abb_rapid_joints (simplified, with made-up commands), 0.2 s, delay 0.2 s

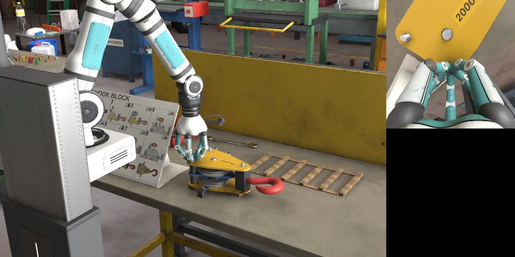R joints 26 13 136 0 31 167, 382 -156 118, 0 0 -100, -97 23 0, 16, tips 0 -16 146, 14 -5 145, 9 13 146, -10 13 146, -15 -6 145. Torso joints 697. Base. Camera -907 -1144 833, 74 57 -35, 59 -80 -4
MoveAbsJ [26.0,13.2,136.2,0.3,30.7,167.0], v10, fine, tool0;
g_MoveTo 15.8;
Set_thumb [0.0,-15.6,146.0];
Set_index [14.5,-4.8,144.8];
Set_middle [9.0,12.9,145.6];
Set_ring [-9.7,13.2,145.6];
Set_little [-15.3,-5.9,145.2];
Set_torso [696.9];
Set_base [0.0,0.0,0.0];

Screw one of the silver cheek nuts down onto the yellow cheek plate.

MoveAbsJ [25.9,13.2,136.3,0.0,30.6,141.5], v10, fine, tool0;
g_MoveTo 18.9;
Set_thumb [0.0,-17.2,145.4];
Set_index [16.7,-4.9,144.1];
Set_middle [10.2,15.0,144.8];
Set_ring [-10.3,14.8,145.7];
Set_little [-15.9,-5.8,145.0];
Set_base [-0.1,0.1,0.0];
